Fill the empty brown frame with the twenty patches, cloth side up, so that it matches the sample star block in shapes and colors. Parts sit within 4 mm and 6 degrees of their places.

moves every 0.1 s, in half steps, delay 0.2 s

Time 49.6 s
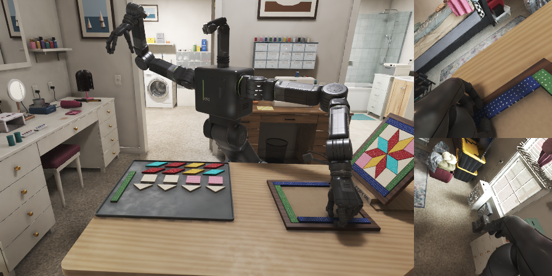C521 R391511591500600500433500425096t515488623i521606624m504606625r487607622l472604602e405526654 L599628409494600501502499600009t518471607i518437608m507455564r490458557l478459552e627551502

L498498499t500502499i500497500
Lt500502500
Lm500500501r500500501l500500501
Lt499500500m500501505r500501504
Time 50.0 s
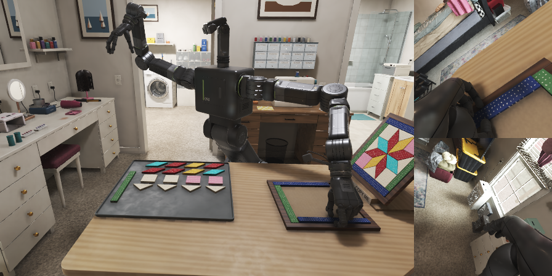C521 R391511591500600500433500426096t515488623i521606624m504606625r487607622l472604602e405526654 L599628409495600501502499600013t518473606i518434608m507455564r490458557l478459552e627551502

Lm500500506l501503503
L498498499m500500506l501502504
Lm500500505r500500502l500501503
Lr500500502l500500502
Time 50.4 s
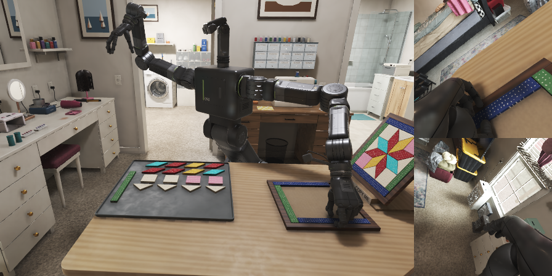C521 R392511591500600500433500426096t515488623i521606624m504606625r487607622l472604602e405526654 L599628409495600501502499600013t517473606i518434608m507456569r490459561l479460554e627551502

L498490499r500500502l500500502
L496480501t500501500i499499500m500500501r500500502
L487466502498502499500r500500502l500500502
L473458506498506499500r500500502
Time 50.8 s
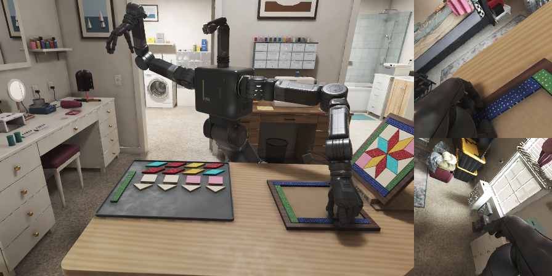C521 R392511591500600500433500426096t515488623i521606624m504606625r487607622l472604602e405526654 L599626409495600501502499600013t517473606i518434608m507456573r490459563l478461557e627551502

L449458513500512500500e506506506
L424462520501520498500r500501501l501500501
L403472525501526498500
L390482529501528498500
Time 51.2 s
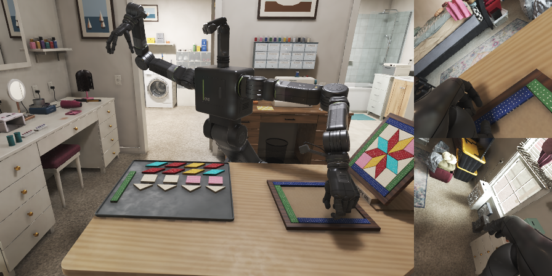C521 R392511591500600500433500426096t515488623i521606624m504606625r487607622l472604602e405526654 L590618411495600500510500599014t517474606i517433608m507456574r490459566l478461559e628551504

L383492529500528500500
L383496529500530500500
L385498530500530500500
L385498530500530500500
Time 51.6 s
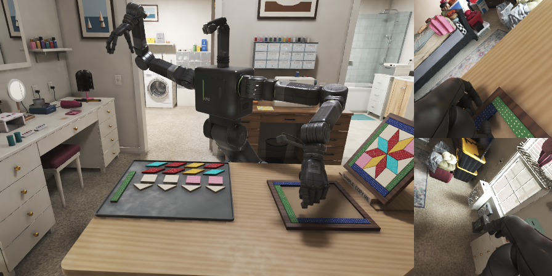C521 R391511591500600500433500426096t515488623i521606624m504606625r487607622l472604602e405526654 L570616416496600501527500596014t517474606i517433608m507456574r490460566l479461560e625551499

L385498530500530500500
L385498530500530500500
L387500531500528500500
L384500532500528500500
